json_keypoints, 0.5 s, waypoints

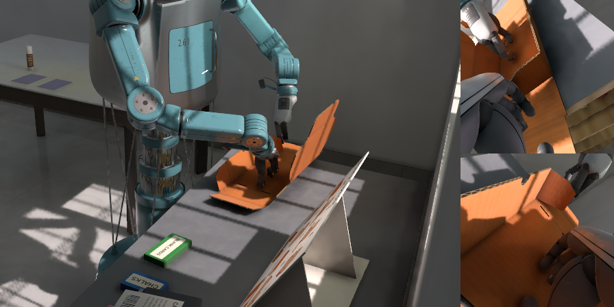R 456 -51 -1, 11 3 -99, -17 98 1, 26, tips 17 19 107, 16 76 107, 6 43 74. L 367 171 34, 5 20 -98, -45 88 16, 26, tips 17 -19 106, 16 -75 108, 7 -44 74. Base. Camera 1202 -1305 763, -52 74 -42, 80 59 5
{"right": {"points": [442.7, -54.0, 118.4, 459.6, -73.0, -1.0, 451.8, -28.2, -0.6], "thumb": [16.6, 18.9, 106.5], "index": [16.2, 75.6, 107.4], "middle": [6.1, 43.4, 74.4]}, "left": {"points": [361.4, 147.5, 151.7, 356.4, 191.6, 37.9, 377.2, 151.3, 30.6], "thumb": [16.9, -18.5, 106.0], "index": [16.3, -75.2, 107.9], "middle": [6.6, -43.8, 74.3]}, "base": [0.0, 0.0, 0.000]}

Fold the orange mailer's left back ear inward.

{"right": {"points": [441.0, -53.2, 104.8, 458.0, -78.4, -14.0, 449.4, -28.4, -15.0], "thumb": [16.6, 18.9, 106.6], "index": [15.2, 85.5, 113.4], "middle": [5.6, 43.3, 74.2]}, "left": {"points": [448.5, 203.3, 164.1, 440.4, 253.0, 52.8, 461.3, 213.3, 43.0], "thumb": [16.8, -18.5, 106.0], "index": [16.3, -75.1, 107.3], "middle": [6.6, -43.7, 74.3]}, "base": [0.0, -0.1, 0.000]}
